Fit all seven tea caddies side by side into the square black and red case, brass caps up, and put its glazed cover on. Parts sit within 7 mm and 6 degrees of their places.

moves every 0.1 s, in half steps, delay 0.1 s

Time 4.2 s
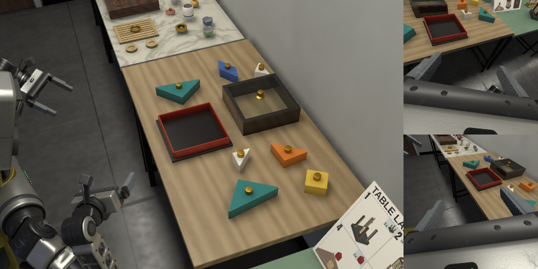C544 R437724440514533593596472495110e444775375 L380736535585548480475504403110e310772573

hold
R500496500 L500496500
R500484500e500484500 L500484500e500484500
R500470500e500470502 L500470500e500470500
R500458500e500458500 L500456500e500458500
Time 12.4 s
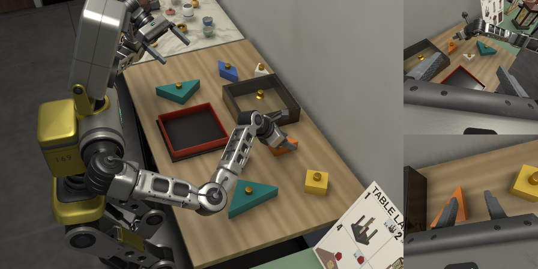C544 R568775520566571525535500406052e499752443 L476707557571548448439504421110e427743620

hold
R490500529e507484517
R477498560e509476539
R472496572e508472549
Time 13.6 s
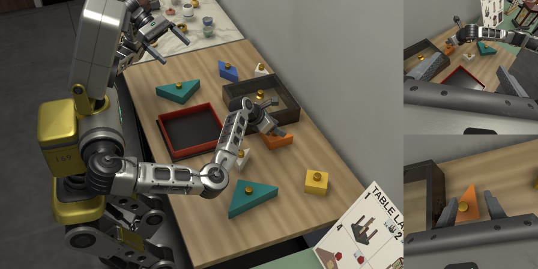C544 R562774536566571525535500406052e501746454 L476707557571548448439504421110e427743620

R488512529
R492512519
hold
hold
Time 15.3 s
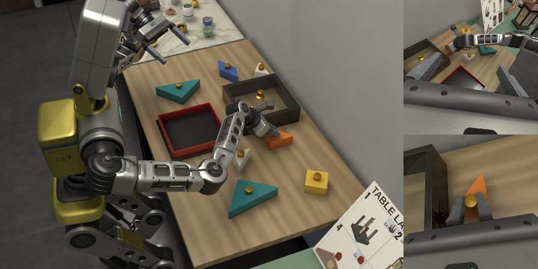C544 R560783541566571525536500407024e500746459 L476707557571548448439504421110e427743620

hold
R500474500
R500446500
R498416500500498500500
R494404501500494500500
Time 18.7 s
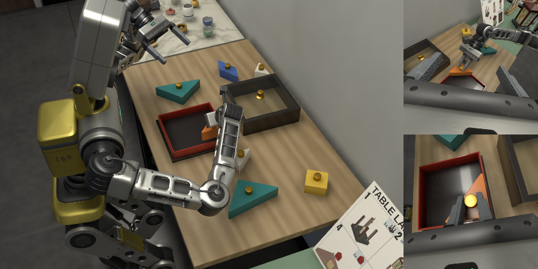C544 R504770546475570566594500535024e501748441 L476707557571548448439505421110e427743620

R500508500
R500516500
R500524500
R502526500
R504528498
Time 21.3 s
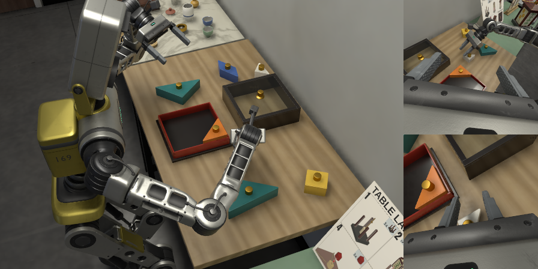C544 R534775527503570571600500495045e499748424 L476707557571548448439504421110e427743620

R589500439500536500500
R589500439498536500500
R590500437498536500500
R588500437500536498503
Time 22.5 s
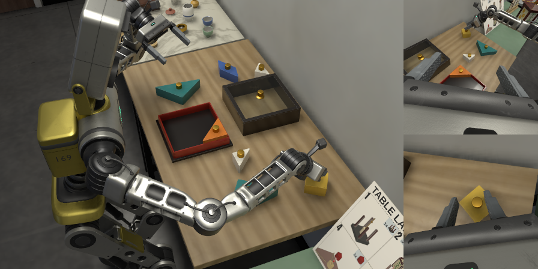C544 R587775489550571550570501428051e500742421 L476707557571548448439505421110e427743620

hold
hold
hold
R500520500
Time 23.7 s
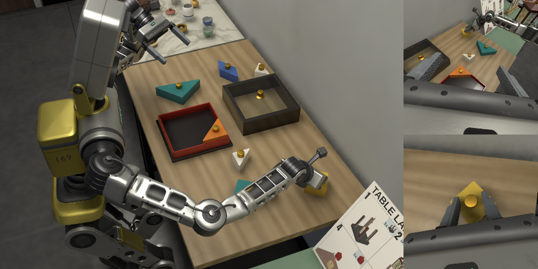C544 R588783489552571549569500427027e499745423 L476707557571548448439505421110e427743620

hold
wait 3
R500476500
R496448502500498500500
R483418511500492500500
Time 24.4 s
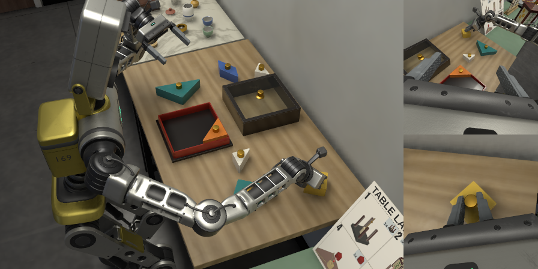C544 R588782489551571549569500427024e499745422 L476707557571548448439504421110e427743620

R466408521500486500500
R445416536500478500500
R424438546500470500500
R411464553502466500500
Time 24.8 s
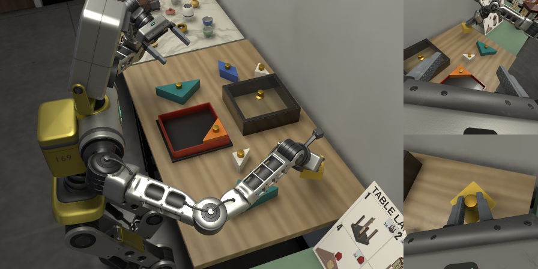C544 R581764493546571553576500435024e500738419 L476707557571548448439504421110e427743620

R407484554502462500500
R405496556500460500500
R405500556500462500500
R403500556500462500500
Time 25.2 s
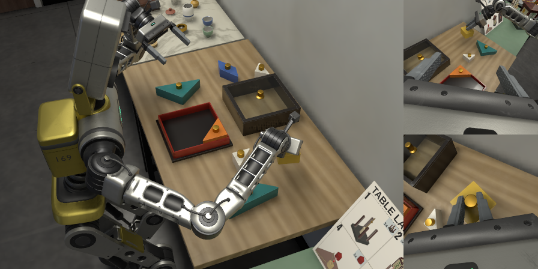C544 R561759504531570564590500457024e499739416 L476707557571548448439504421110e427743620

R403500556500462502500
R405500554500462502500
R405500554500462500500
R403500554502462500500
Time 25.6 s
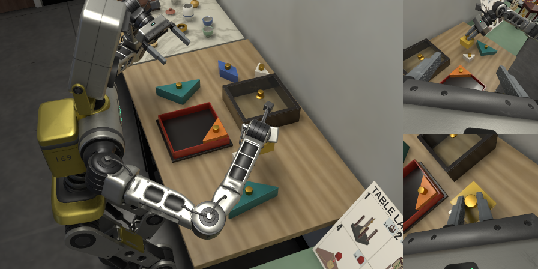C544 R540759516512571570599500484024e499741418 L476707557571548448439504421110e427743620

R403500552502462500500
R405500552500462500500
R405500552500462500500
R405498552500462500500
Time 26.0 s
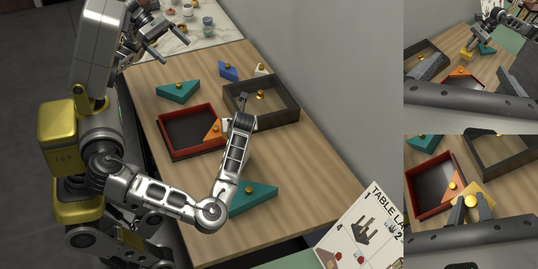C544 R519760527492570570599500512024e500743424 L476707557571548448439504421110e427743620

R404498550500462500500
R404500548500462500500
R410504547500464500500
R429512538500472500500
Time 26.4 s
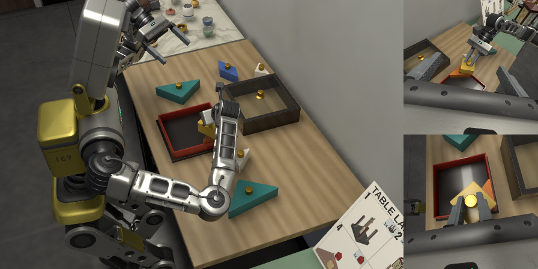C544 R498760538472571565592499540024e502744435 L476707557571548448439505421110e427743620

R452518526500480502500
R475512512502490502500
R492504503
hold
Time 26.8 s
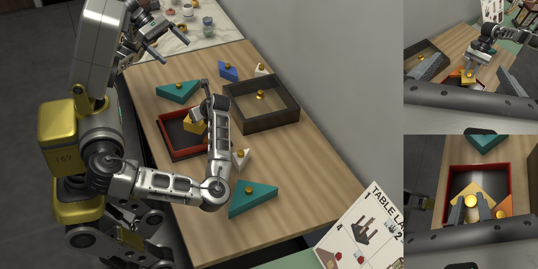C544 R487762544462570560584500554024e502746443 L476707557571548448439504421110e427743620

hold
R502518500
R502536500
R500540500500498500500
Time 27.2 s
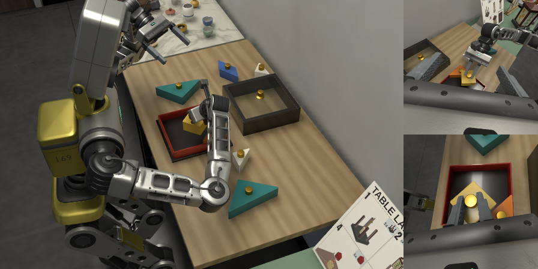C544 R487764544462570560584500554024e502747443 L476707557571548448439505421110e427743620

R500532500
R500530500
R500530498
R502532498
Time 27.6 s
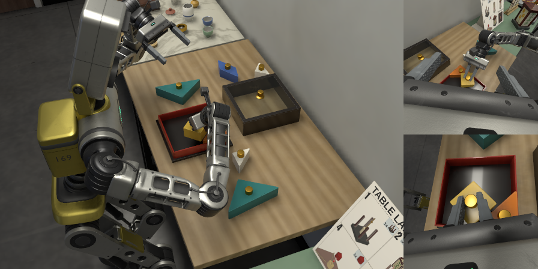C544 R487772544461570560584500555024e500751442 L476707557571548448439504421110e427743620

R504530498
R504526498
R502522498
R500514498
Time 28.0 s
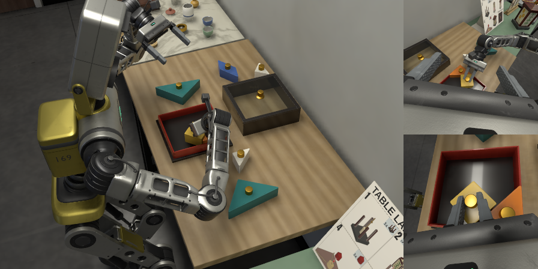C544 R488778544461570560584500555024e499754441 L476707557571548448439504421110e427743620

hold
hold
R500500500500500500518
hold
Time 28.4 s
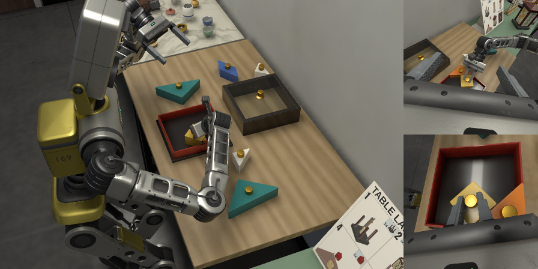C544 R488780544461570560584500554024e498754441 L476707557571548448439505421110e427743620

hold
hold
R500496500
R500474498
R503448492500502500500
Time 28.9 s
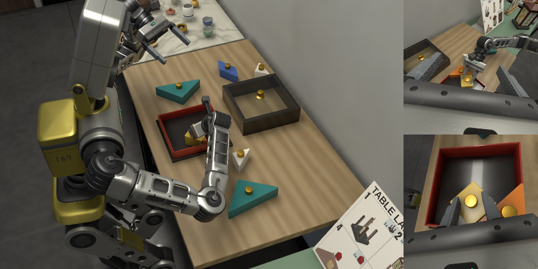C544 R488780544461570560584500554042e498754441 L476707557571548448439504421110e427743620

R508428473500506500500
R512420451500510500500 L502502496500500500497
R516432427500514500500 L516512481502496502500
R521454411500518500503 L533524465502492504496
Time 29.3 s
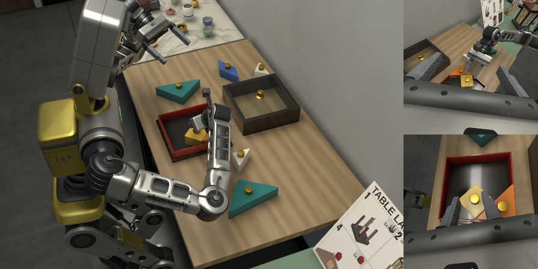C544 R489766538464570562586499551042e501748436 L476707557571548448439504421107e427743620

R524476400500520500500 L553538446504488504500
R525490396500520502500 L564548433503484506495e568486478
R527498396498520502500 L564552427503482506500e590492461
R527502396498520500500 L564554425503482506494
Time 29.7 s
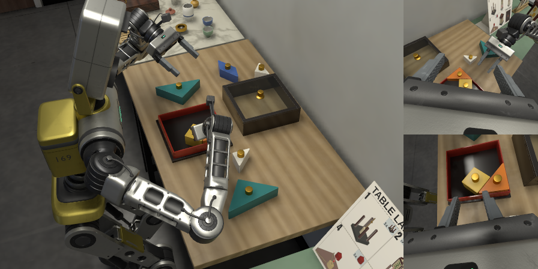C544 R494759518474570566593499538045e496745414 L487715547573552456446504416098e435740618

R525502396500520500500 L564556427503482508500
R525500394500520500500 L562556425501480508495
R527500394500520500503 L560558425501480508500
R527500394500522500500 L558560425503480508494
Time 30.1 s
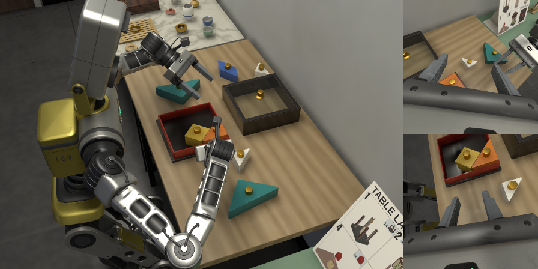C544 R500759495484570569597499523045e482741393 L500727531575557467457503410087e455740606

R527502394500522502500 L556560424503480508500
R525502394498520502500 L555560422501480510494e555492422
R527500394498520500500 L551564422501480510500e548474432
R527498394500520500500 L548564424501478510494e544470427
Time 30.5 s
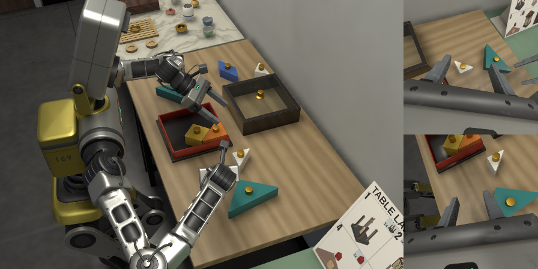C544 R506759472495570571600500507048e464731377 L513740515575563479471502404075e469741589

R527500392500522500503 L547566424501478510500e539476421
R527502392500522500500 L545568421499478510494e533484412
R525502394500520500500 L541570421499478510500e528484408
R525500394500520500500e452464496 L537570421499476512493e520494401
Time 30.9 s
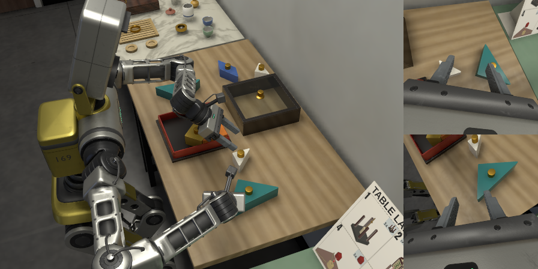C544 R512759449507570571600500491051e448716371 L523754498572569491486502401063e477736572

R527500394498522500500e460474497 L533570420499476512500e513498397
R525500398498520500500 L527572422497478512496e504500398
R519502415500516500500 L519560435497480510500
R515502437500512500500 L514546453497484508500
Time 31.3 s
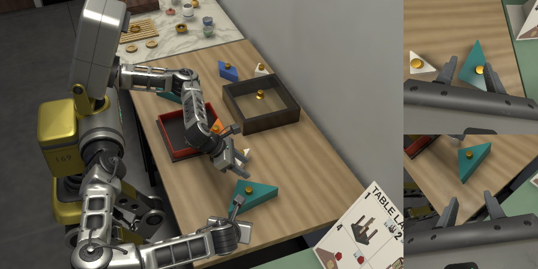C544 R517759426517571569597500476051e439710370 L530769481567574503503501400052e480734551

R509500467 L506526474
hold
hold
L500500500
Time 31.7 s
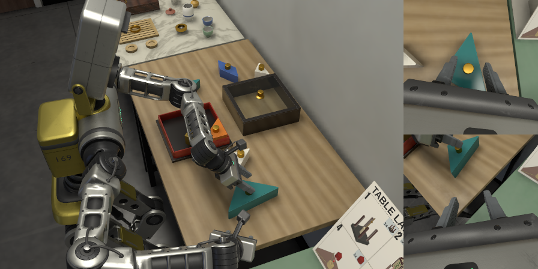C544 R519759417521570568596500471051e437709370 L532775475564576507510500401052e479736541

R500500500 L500500498
hold
L500510500500500500497
L500530500
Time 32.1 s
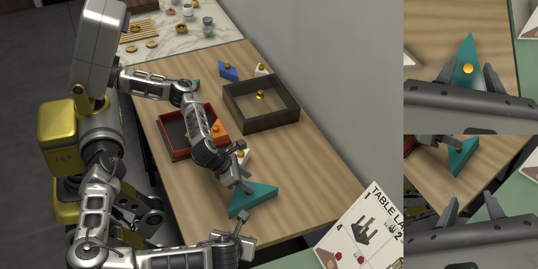C544 R519759417521571568596500471051e437709370 L532775475564576506510500400052e479736541

L500542500
L498538498500500500493
L498526500
hold
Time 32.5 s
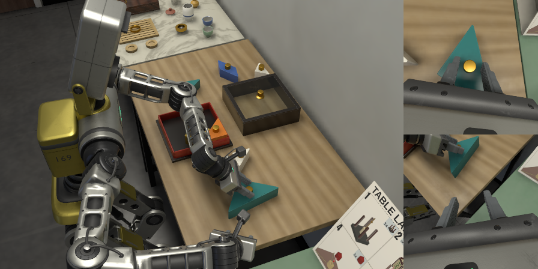C544 R519759417521571568596500471051e437709370 L532783475564577507510500401042e478740541

hold
L500500500
L500500500500500500468
hold
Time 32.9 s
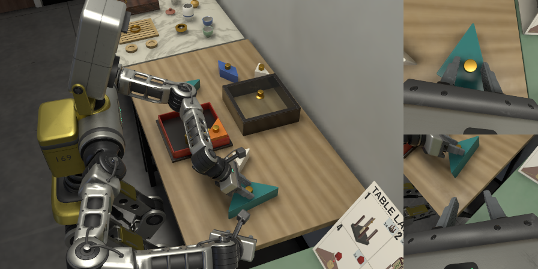C544 R519759417521571568596500471051e437709370 L532784475564576507510500401028e478740541

hold
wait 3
L500474500
L498444504500502500500
L489418513500510500500
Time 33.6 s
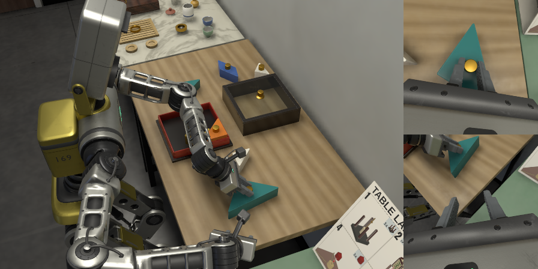C544 R519759417521571568596500471051e437709370 L532782475564577507510500401024e478739541

L478408526500518500500
L469418540500528500500
L460442549500534500500
L455468554500538500500
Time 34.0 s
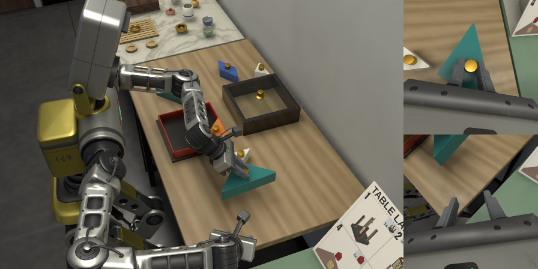C544 R519759417521570568596500471051e437709370 L527765480564577498497500400024e481732552

L453484556500538500500
L453494556500538500500
L453500554500540500500
L451502554500540500500
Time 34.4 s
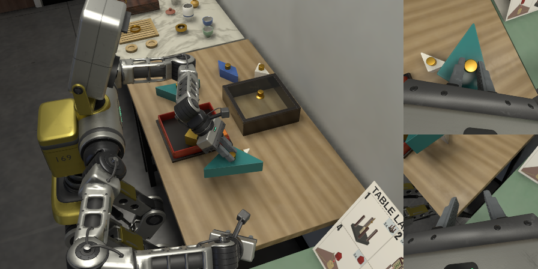C544 R519759417521570568596500471051e437709370 L518760492561576480470500405024e478732573

L451502554500538500500
L451500556500538500500
L451500556500538500500
L451500556500538500500
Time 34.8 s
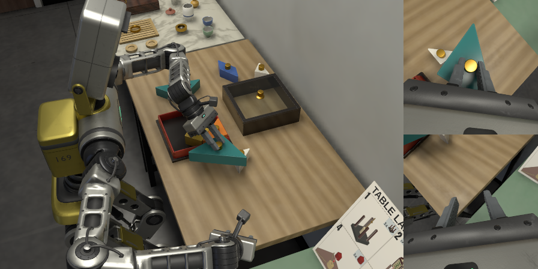C544 R519759417521570568596500471051e437709370 L507760504553576463444500417024e467734594

L451500554500538500500
L451500556500538500500
L451500556500540500500
L451498556502540500500
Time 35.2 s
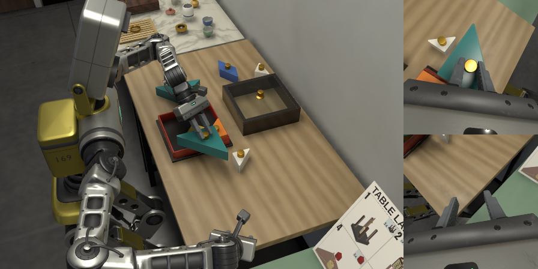C544 R519759417521570568596500471051e437709370 L496760516541576450423500437024e452734610

L451500556502538500500
L451500558500538500500
L451500560500538500500
L451500560500540500500
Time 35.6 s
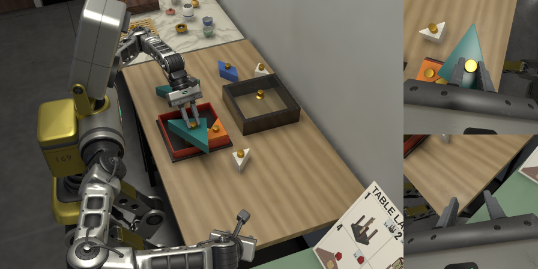C544 R519759417521570568596500471051e437709370 L486760528525576440408500461024e434732620

L449500558500540500500
L449502558500540500500
L451506556500538500500
L460512547500530500500
